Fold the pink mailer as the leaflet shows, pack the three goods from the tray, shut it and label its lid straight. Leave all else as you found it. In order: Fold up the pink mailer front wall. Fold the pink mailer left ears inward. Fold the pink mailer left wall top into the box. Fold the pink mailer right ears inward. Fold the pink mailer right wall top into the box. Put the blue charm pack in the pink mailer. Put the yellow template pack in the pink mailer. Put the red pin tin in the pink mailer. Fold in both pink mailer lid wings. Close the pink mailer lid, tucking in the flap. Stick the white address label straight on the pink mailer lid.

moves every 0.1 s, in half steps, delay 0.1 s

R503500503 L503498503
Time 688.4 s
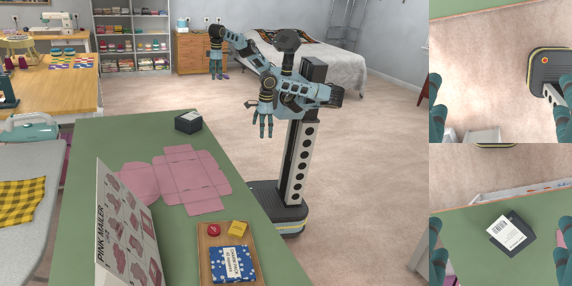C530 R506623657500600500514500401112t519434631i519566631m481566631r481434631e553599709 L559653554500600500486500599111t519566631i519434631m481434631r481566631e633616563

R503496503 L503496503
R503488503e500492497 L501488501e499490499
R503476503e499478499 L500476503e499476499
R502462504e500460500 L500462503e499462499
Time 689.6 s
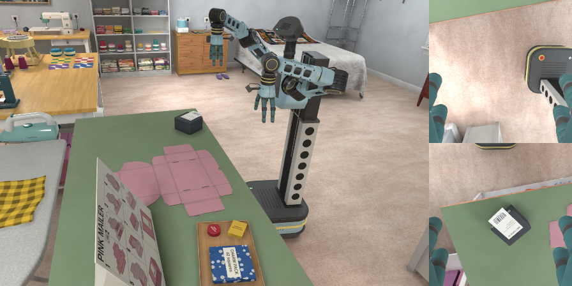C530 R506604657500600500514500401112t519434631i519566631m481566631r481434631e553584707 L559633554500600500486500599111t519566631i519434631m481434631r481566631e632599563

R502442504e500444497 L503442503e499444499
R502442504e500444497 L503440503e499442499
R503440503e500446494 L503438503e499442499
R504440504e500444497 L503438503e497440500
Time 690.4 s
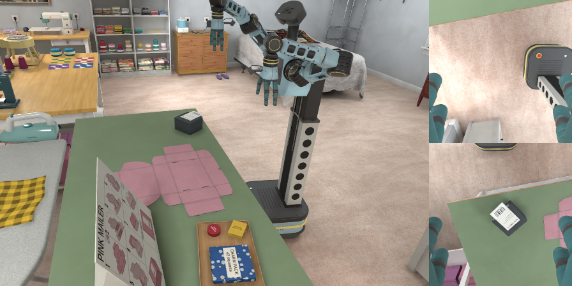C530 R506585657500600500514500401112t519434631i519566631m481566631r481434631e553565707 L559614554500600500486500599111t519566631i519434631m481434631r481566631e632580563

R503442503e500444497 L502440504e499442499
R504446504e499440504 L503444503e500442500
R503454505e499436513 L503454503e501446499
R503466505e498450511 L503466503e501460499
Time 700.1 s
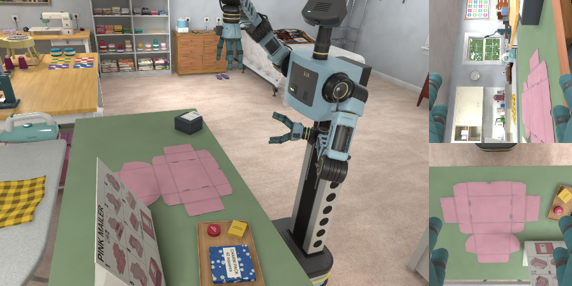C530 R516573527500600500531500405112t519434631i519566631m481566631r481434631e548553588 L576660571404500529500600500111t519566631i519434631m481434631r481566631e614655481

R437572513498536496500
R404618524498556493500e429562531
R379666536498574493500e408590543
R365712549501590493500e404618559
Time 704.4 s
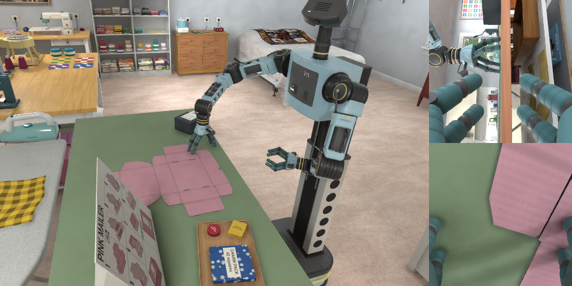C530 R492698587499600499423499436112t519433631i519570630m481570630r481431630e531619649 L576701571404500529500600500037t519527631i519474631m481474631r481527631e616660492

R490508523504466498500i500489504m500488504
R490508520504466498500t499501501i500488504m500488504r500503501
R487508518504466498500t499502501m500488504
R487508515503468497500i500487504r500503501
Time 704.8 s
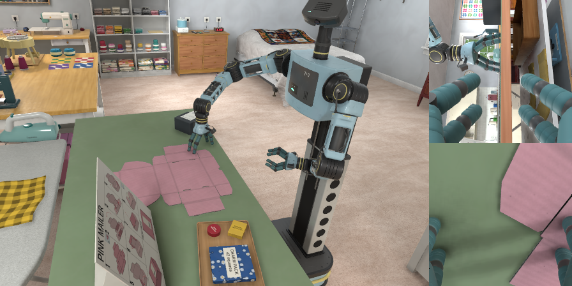C530 R490698590499600499437499423112t518433631i519568630m481567630r481432630e531618650 L576701571404500529500600500039t519528631i519472631m481472631r481528631e616660492

R485508511503468497500t500502501m500489504r500503501
R485508508504468498500
R486508504504470498500i500489504r500502501
R489510501504476498500m500493502r500502501
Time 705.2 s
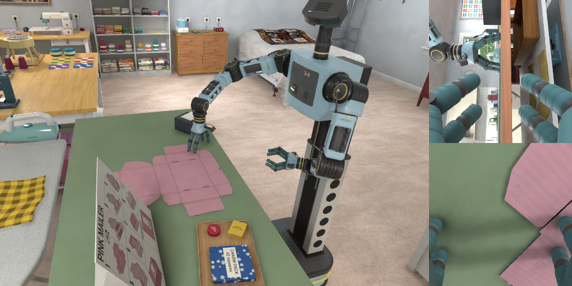C530 R487698591499600499451498413112t518434631i519564631m481563632r481434631e530617650 L576701571404500529500600500039t519528631i519472631m481472631r481528631e616660492

R494510500503484497500m500495502r500500501
Ri500493503m500497502r500499500
Ri500494502m500500501
Ri500495502m500501500
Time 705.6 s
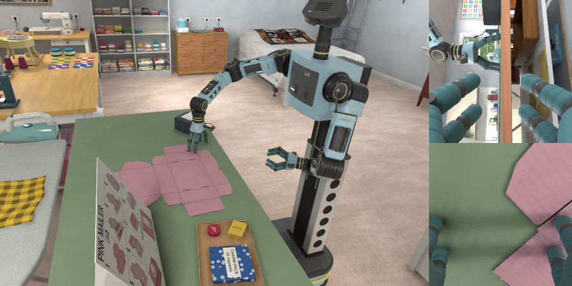C530 R486698591498600498458497409112t518434632i519562633m481559634r481434631e530617649 L576701571404500529500600500039t519528631i519472631m481472631r481528631e616660492

R503512500505498497500i500496501m500503499
Ri500497501m500504499
Rt500500499i500497501m500505499
Ri500498501m500506498
Rm500506497 L499500499
Ri500498501m500507497 L497500497
Rt500499500i500498500m500508497
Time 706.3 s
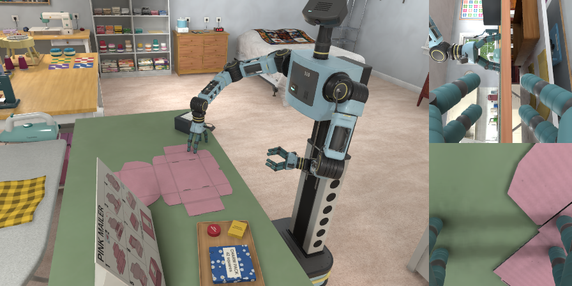C530 R486698591498600498459497409112t518435631i519564632m481561633r481434631e530617649 L576701571404500529500600500039t519528631i519472631m481472631r481528631e616660492

Ri500498500m500508497r500499499 L497500497
Ri500499500m500509496
Rm500509496
Rm500510496
Ri500499500m500510496
R503500497m500510496 L486480485510492498500
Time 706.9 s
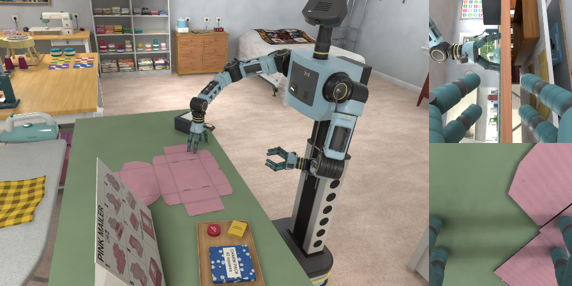C530 R486698591499600498459498409112t518434631i519565631m481563632r481434631e530617649 L576701571404500529500600500039t519528631i519472631m481472631r481528631e616660492

R500480497m500510496 L462442458525478496500
R491466495504494501500m500509496 L437412433541466493500e492484452
R477458496505488510500i500500501m500500501 L420396415552458493500e489478447
R463462494504482517500i500501500m500495502 L410406403556454494500e487478451
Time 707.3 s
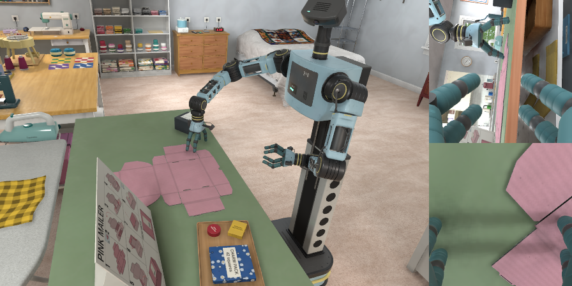C530 R485695591499600500460499408112t518434631i519564631m481573628r481434630e529617649 L569693564402500518502599514039t519528631i519472631m481472631r481528631e616659488

R450470493504478522500m500494503r500500501 L398428392558450493500e488476457
R442480493504476525500m500495502 L387456383556450494500e488478462
R436486491504474528500 L380480379556452494500e485478468
R434490492504472528500 L377494377556452494500e483480471
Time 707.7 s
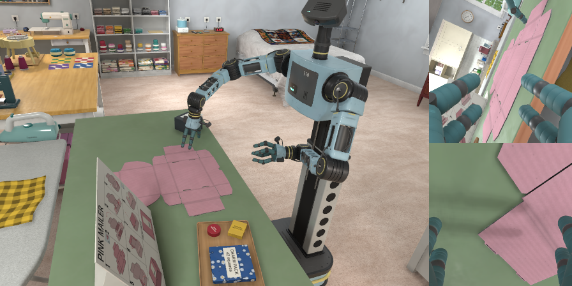C530 R476691590487599501472497404112t518434631i519565631m481567631r481433631e528614648 L552682546400503492499590544039t519528631i519472631m481472631r481528631e614655480

R434490492503472530500i500501500 L376500375555452493500e480482477
R434488492503472530500 L376502375555452493500e478482480
R434488492503472530500 L376504375555454493500e474482484
R434490492503472530500 L374504374555454493500e470484489
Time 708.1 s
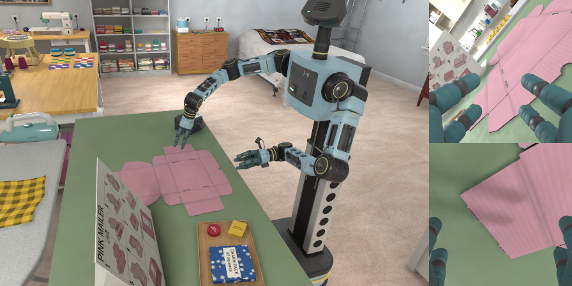C530 R465689588472596500488496401112t518434631i519566631m481566631r481433631e527614645 L532682526406513469488573567039t519528631i519472631m481472631r481528631e611652476

R434492492503472530500 L374504374556454491500e464484492
R434492492503474530500 L374504374556454491500e457484500
R434490492503474530500 L374504374556454491500
R434490492505472531500 L374502374556454491500e456496525
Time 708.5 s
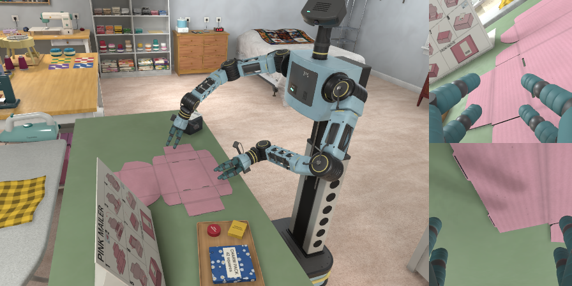C530 R453688587457590496504497400112t518434631i519566631m481566631r481434631e526614643 L511684505417529452471551581039t519528631i519472631m481472631r481528631e606649475

R434492492505472531500 L374500374556454491500e456510549
R436496494503474530500 L374502374556454491500e447516574
R440504495503476527500 L377504371555454493500e426506592
R450516496503478524500 L392516384551460494500e413488594
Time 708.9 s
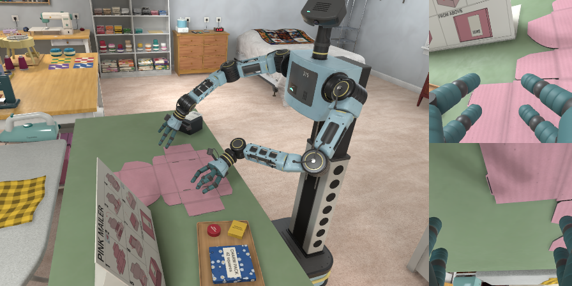C530 R442687585444583490519501402112t518434631i519566631m481566631r481434631e526615640 L490684485432548444452528583039t519528631i519472631m481472631r481528631e598649481

R460528497502482518500 L417538410542468495500e415474585
R474536499502488513500 L449554443528480496500e432474570
R487538499 L476558473517488496500e455482553
R499532499 L493548493e475490537
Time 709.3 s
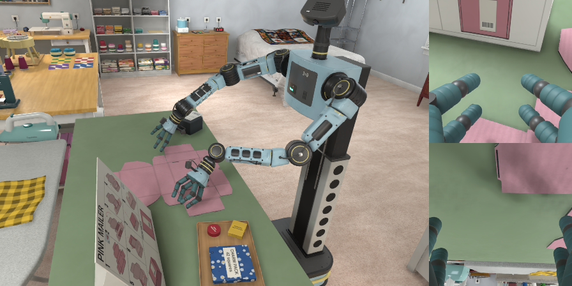C530 R435692585438577485528505404112t518434631i519566631m481566631r481434631e526618635 L476691470444562445438512577039t519528631i519472631m481472631r481528631e584646496

R503518500 L501530501e487496523
R504506501499500501500 Le495496512
hold
R503500500
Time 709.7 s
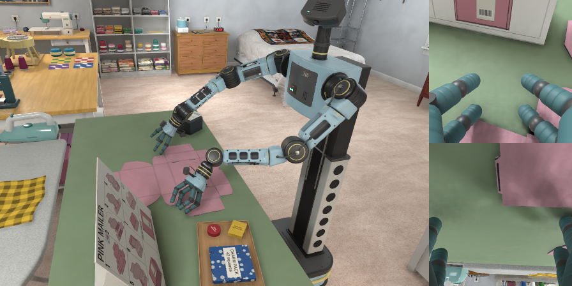C530 R435695585437577485529505404112t518434631i519566631m481566631r481434631e526620633 L476694470444563446437511577039t519528631i519472631m481472631r481527631e583646499

hold
L504504498
R504498498 Lr500502501
R517498496 L507504501
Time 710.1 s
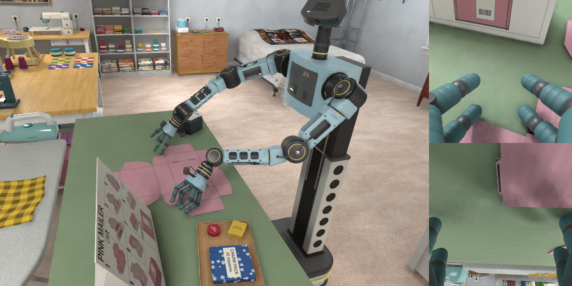C530 R435695585437576485529504404112t518434631i519566631m481566631r481434631e526620633 L476694470444563446437510577039t519528631i519472631m481472631r481527631e582646499

R529500494 L509504505r500503501e505504510
R534500501 L519504512e514514518
R533498508 L528504520e524524527
R529498518 L540504525e536532532
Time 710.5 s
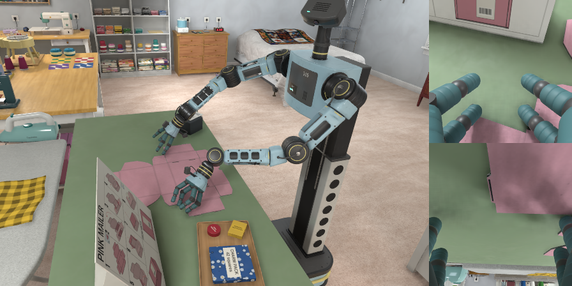C530 R439695585437576485528504404112t518434631i519566631m481566631r481434631e527620638 L478694471444563446437510577039t519528631i519472631m481472631r481527631e585648501

R529500521 L548504530r500503500e546536530
R527500524i500499500 L560504535e557538524
R525500523 L572506543e566538522
R521500521 L579506547r500503500
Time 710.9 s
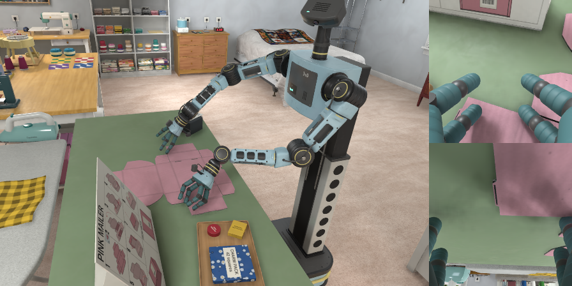C530 R442695588437576485528504404112t518434631i519566631m481566631r481434631e528619642 L484694475444563446437510577039t519528631i519472631m481472631r481527631e590653504

R517500517 L582506549
R511500515i500500499 L584506551
R506500511 L582506552500502497500r500503500
Ri500501499 L582506552
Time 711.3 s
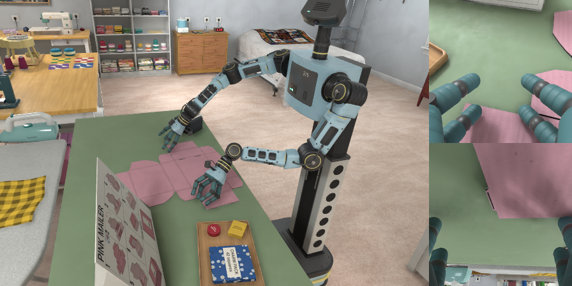C530 R444695591437576485528504404112t518434631i519565631m481566631r481434631e529619646 L496694483444562446437510577039t519528631i519472631m481472631r481527631e602659507

R500500503 L581504554r500504501
R499498499 L580504555
R497498495i500501500 L578504557r500505501
R495498490 L577506558e563508516
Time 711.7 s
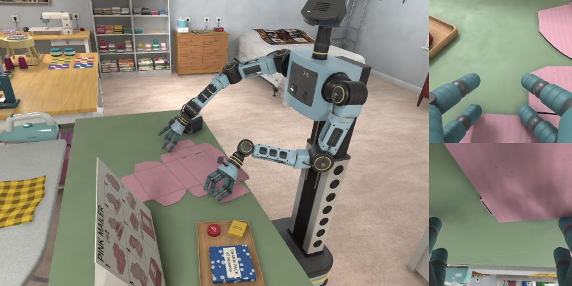C530 R444695591438577485528504404112t518434631i519565631m481566631r481434631e529619646 L508694491444562446437510577039t519528631i519472631m481472631r481527631e614662511

R495498488i500501500 L576506560
R495498485 L576506560
R495498482 L574506564r500504500
R496498480i500502500 L573506565
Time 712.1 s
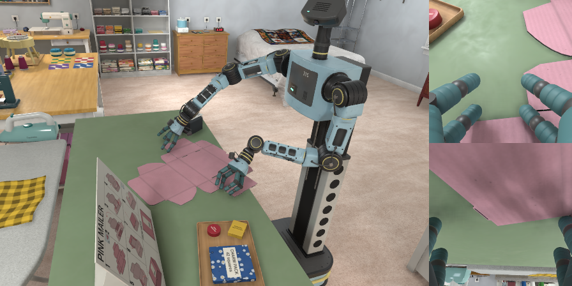C530 R443695589438577485529504404112t518434631i519565631m481566631r481434631e529619644 L519694500443562446437510577039t519528631i519472631m481472631r481528631e624663514

R496500478 L570506568
R497500473i500502500 L569506570
R497500473 L563506570
R498500472 L555506565
